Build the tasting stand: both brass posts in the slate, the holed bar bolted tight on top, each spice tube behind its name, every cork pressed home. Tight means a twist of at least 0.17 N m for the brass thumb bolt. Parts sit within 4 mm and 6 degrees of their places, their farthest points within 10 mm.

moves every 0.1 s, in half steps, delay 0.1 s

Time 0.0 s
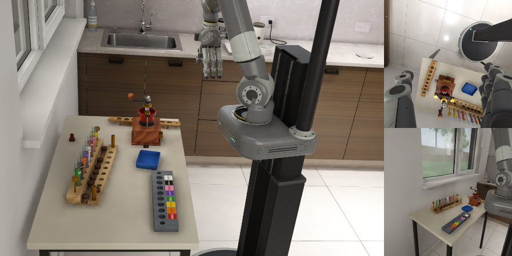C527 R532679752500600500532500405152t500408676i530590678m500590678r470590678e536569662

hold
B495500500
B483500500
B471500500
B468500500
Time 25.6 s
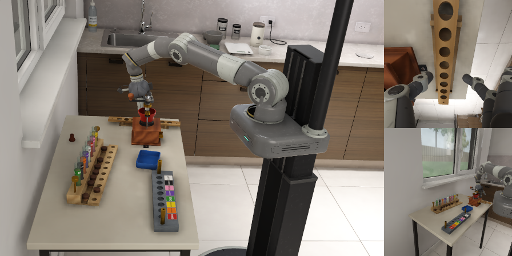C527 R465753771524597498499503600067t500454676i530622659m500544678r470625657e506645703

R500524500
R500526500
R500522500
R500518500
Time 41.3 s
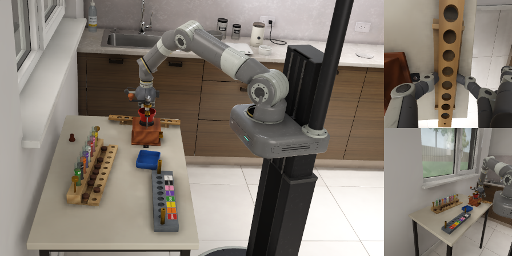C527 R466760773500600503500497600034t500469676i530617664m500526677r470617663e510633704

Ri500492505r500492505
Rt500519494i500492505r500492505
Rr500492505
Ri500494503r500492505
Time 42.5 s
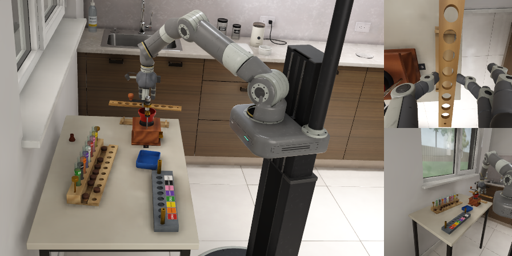C527 R466739775500600503500497600034t500469675i530595676m500526677r470595676e513620702

R502392506500498500500
R503392497499496498500
R504394486499494498500
R507402465500486500500
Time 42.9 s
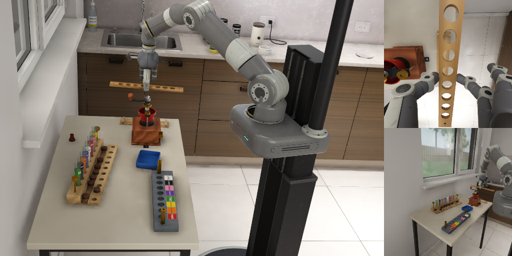C527 R466715776499600503498497600034t500469675i530595676m500526677r470595676e517608698

R512412446499480498500
R515436422499474498500
R517464405499470498500
R518490396499468498500
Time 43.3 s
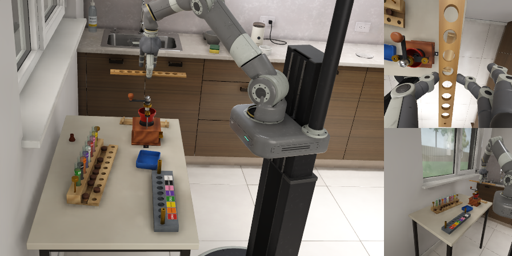C527 R469695762499600503481496598034t500469675i530595676m500526677r470595676e526589684

R518506394499466498500e539446449
R518514394499466498500e538454455
R519516395499468498500
R518518394499468498500
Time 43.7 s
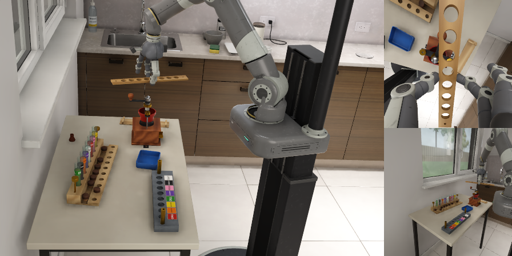C527 R472696742498600503459496591034t500469675i530595676m500526677r470595676e532580675

R518518394499468498500
R518518394499468498500
R518520396499468498500
R518520396499466498500
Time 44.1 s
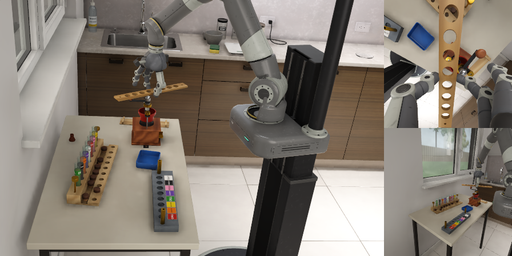C527 R476700718498600503438496578034t500469675i530595676m500526677r470595676e540573666

R519520395499466498500
R519522395500468500500
R518524396500468500500
R518524396497468500500
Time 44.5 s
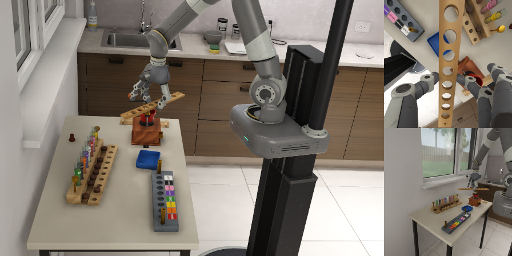C527 R480705695497600503420496560034t500470675i530595676m500526677r470595676e545568658

R518522396497468500500
R519524398499468498500
R518524396500466500500
R518526396500468500500
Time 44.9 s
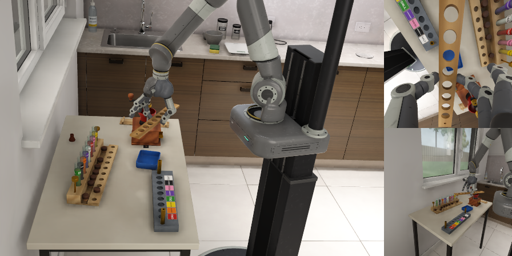C527 R484710672497600501407497538034t500470675i530595676m500526677r470595676e548567652

R519526398499468498500
R520526397499468498500
R518528396497468500500
R516532398498470501500
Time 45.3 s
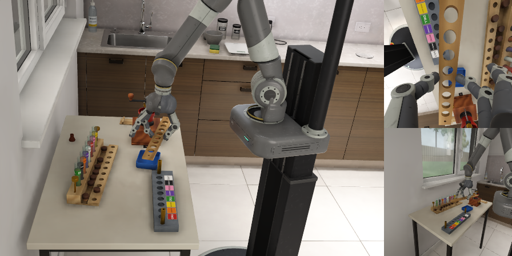C527 R488716649497600501401497513034t500469675i530595676m500526677r470595676e548566646

R517536402498474501500
R517546405499480498500
R515554412499486498500
R511564426
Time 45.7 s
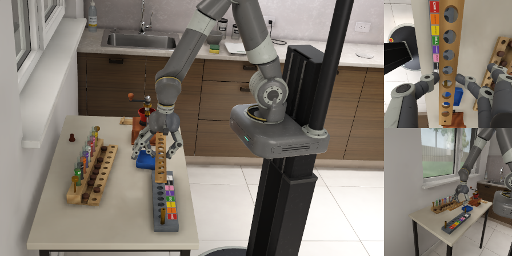C527 R492725627497600500400497493034t500469675i530595676m500526677r470595676e541570638

R509568445498498501500
R507558471
R504542489
R500520497
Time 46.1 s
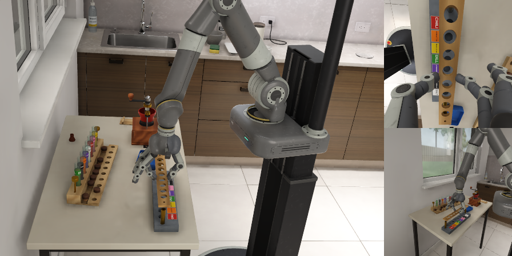C527 R494740614497600500401497490034t500469675i530595676m500526677r470595676e528579627

hold
hold
hold
R500498500
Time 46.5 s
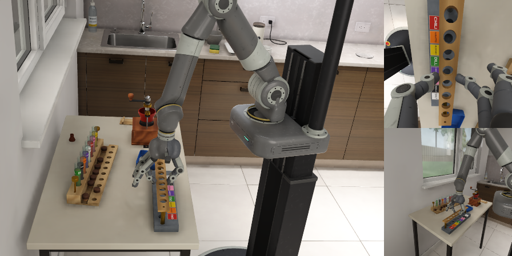C527 R494741614497600500401497490034t500469675i530595676m500526677r470595676e527579627

R500496500501500502500
R500500500
R500504500
R500504500
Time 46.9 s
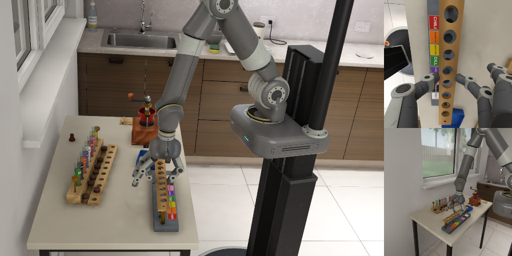C527 R494741614496600500401496490034t500469675i530595676m500526677r470595676e528579626

R501502502
hold
R500502500
hold
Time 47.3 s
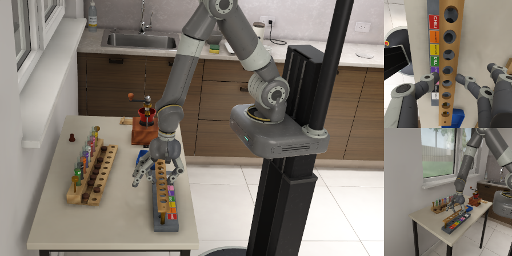C527 R494742614496600500401496490034t500470675i530595676m500526677r470595676e528579626

hold
R500500500t500515495m500479493
Rt500505499m500493498
R500500500t500499500m500501500
Rt500498500m500501500
Rt500497500m500502500
Rt500496500m500503500
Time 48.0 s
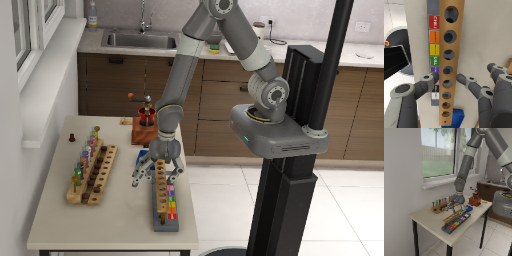C527 R494742614496600500401496490038t500468675i530595676m500529678r470595676e528579626

Rt500494500i500514493m500507500r500514493
Rt500496500i500520489m500505500r500517491
R500494500i500519488r500516490
R497478505i500514490r500516489
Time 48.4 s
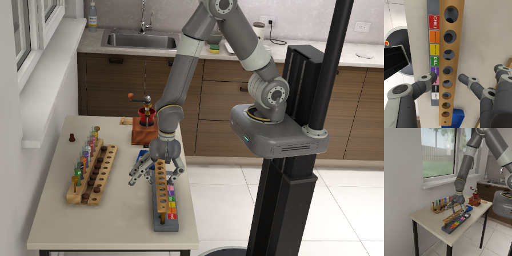C527 R494741614496600500401496490049t500463676i530613666m500535678r470610668e528579626

R487462516i500510492r500513490
R470450539i500507494r500509493
R452448558r500503497
R440458571r500505496
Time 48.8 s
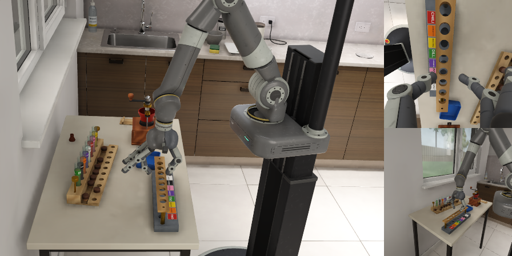C527 R489733620496600500401496490049t500462676i530623659m500535678r470621660e532575631

R436468577t500504500i500501499m500495500r500503497
R432476578500502500500i500501499e487506556
R432482581t500504500m500495500e480512551
R432486583t500504500m500497500
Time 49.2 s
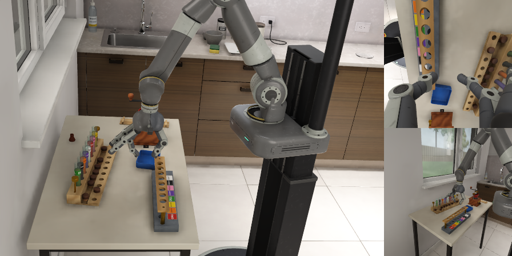C527 R475726637496600500401496491042t500465676i530624657m500531678r470624657e532574644

R432488581i500499501m500496499
R433490579500502500500t500509498i500495505m500486496r500495504
R432494581t500503500i500500501m500495499r500500501
R432496581t500509498i500495504m500488497r500495504
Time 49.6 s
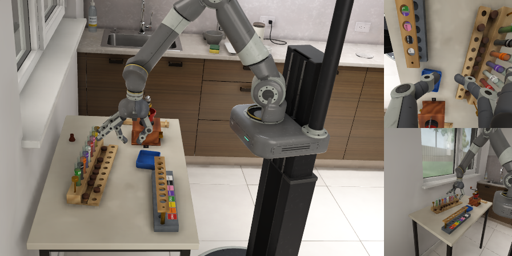C527 R460723655497600499400497491027t500471675i530623659m500522676r470622659e527578653

R432496581t500498501i500502498m500508502r500503498
R432496581500500500500i500504496
R432498581i500503497
R432502581t500497501i500505496
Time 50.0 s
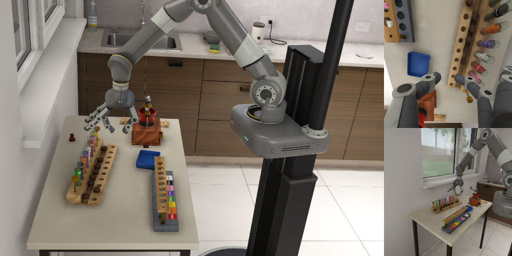C527 R445722673498600499400498491032t500471675i530620661m500526677r470625657e519585662

R432506581i500503497
R432510581
R433516579501502502500i500505496
R438526575i500505496
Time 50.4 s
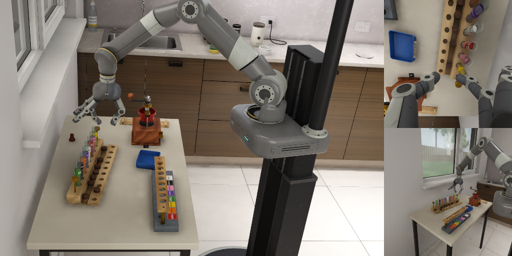C527 R430724691498600499400498492036t500470676i530619662m500528678r470624657e511597670

R447534565
R465538540501500502500i500503497
R483534520
R494518505
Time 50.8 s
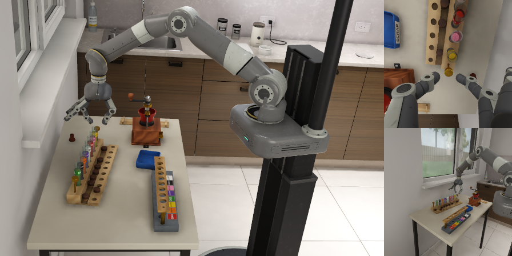C527 R420732703498600499400498492036t500470676i530624658m500529678r470624657e503612677

hold
hold
hold
hold
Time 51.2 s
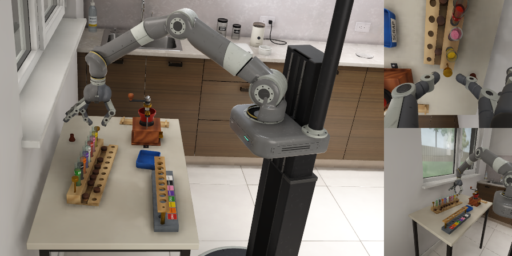C527 R420733704498600500400498492036t500470676i530624657m500529678r470624657e502614677

R502502499
R500510497
R500520497
R500524497
R502522499t500505500m500497501
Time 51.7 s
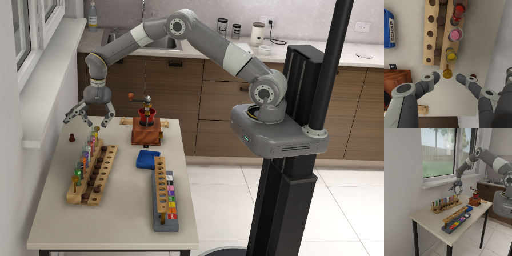C527 R420735703498600500400498492036t500470676i530624657m500529678r470624657e502615677

R500518500t500512500m500489501
R500514500t500511500m500489500
R500508500t500504499i500499501m500494498
Rt500508497i500494505m500488495r500497503
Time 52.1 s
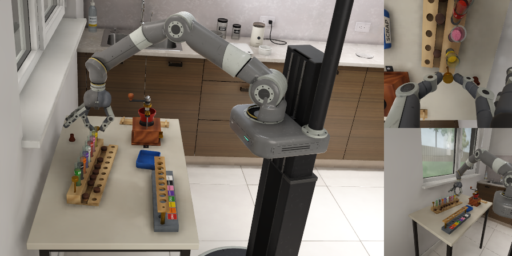C527 R420740703498600500400498492021t500477676i530624657m500522679r470624657e501617678

Rt500513495i500493506m500480492r500493506
R500502500t500514495i500492506m500479492r500490508
Rt500514495i500492506m500479492
Ri500492506r500492506
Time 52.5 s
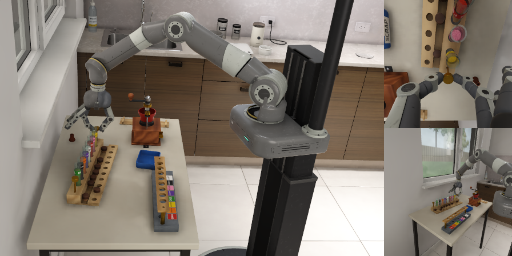C527 R420740703498600500400498492019t500479676i530618663m500520678r470618663e501617678

R500498500i500492505r500492505
R500482500i500492505r500492505
R500460500i500492505r500493504
R502438499i500492505r500492504
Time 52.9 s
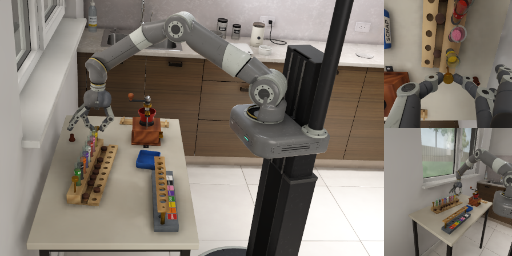C527 R420739703498600500400498492018t500479676i530608670m500520678r470608670e501617678

R505426496i500492504r500493504
R517416489r500493503
R532412479500500497500i500496502r500495502
R553426463i500496501r500496502
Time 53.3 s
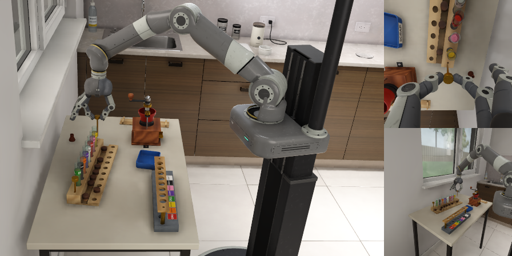C527 R421723702497600500400497492018t500479676i530598675m500520678r470599674e506606675

R570448449
R582472442502498499500
R586490438
R588500437e555444475
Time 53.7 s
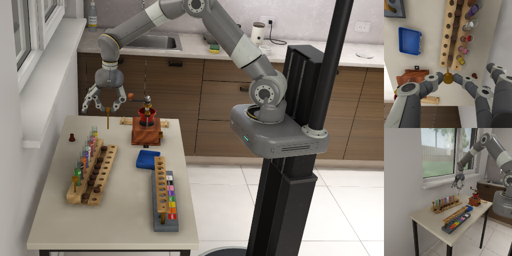C527 R435711692498600501400498492018t500479676i530594676m500520678r470596676e518589669

R586502438
R586502441502500499500
R586500438
R586500438
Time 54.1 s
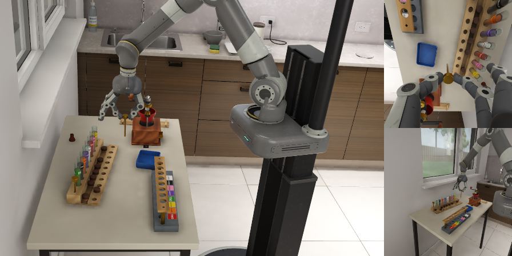C527 R455711678497600502400497491018t500479676i530594676m500520678r470595676e530577662

R588502440
R586504438500498497500
R585504439
R580510443
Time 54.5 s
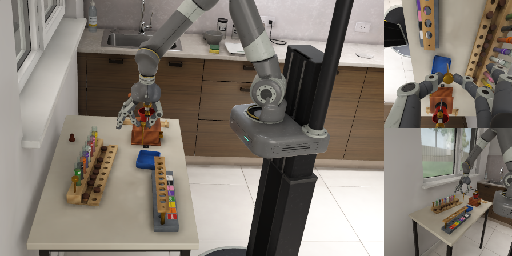C527 R474712665497600502400498491018t500479676i530594676m500520678r470595676e542569655

R571516451500500500500
R548520467
R526522481
R509516492
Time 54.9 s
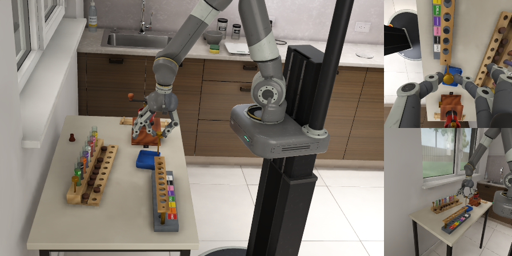C527 R489715654497600503401497490018t500479676i530594676m500520678r470595676e549566650

hold
R500498500
hold
R500500500
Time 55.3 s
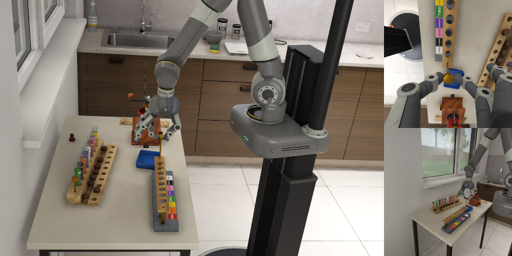C527 R490717653498600503400498490018t500479676i530594676m500520678r470595676e548566650

R500504500
R500508500
R500508500
R500508500500500503500
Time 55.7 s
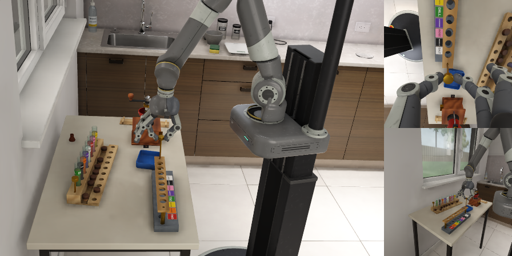C527 R490718653498600503400498490018t500479676i530594676m500520678r470595676e547567650

R500506500
R500504500
R500504500
R502506499
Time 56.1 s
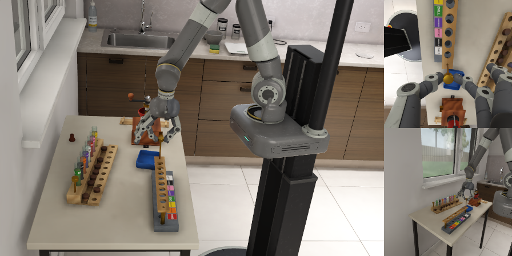C527 R490719653496600502401497490018t500479676i530594676m500520678r470595676e546567650

R502508499
R502510499
R500510500
R500510500
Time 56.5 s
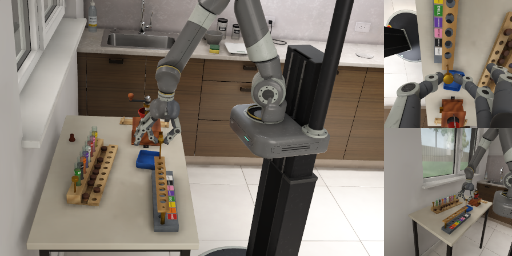C527 R491721653497600502401497490018t500479676i530594676m500520678r470595676e545568650

R501510502
R501510502
R500510500
R500510500
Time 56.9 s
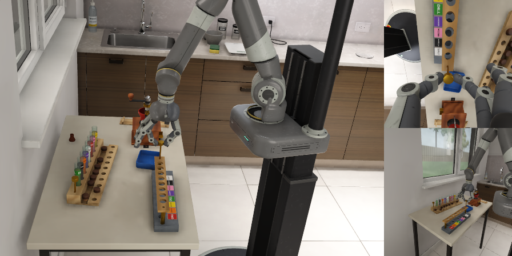C527 R491724653497600502401497490018t500479676i530594676m500520678r470595676e542569650

R500510500
R500510500
R500510500
R500510500
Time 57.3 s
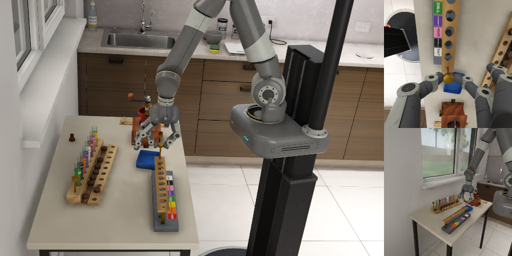C527 R491726653497600502401497490018t500479676i530594676m500520678r470595676e539570650

R500510500
R500510500
R500510500
R500512500
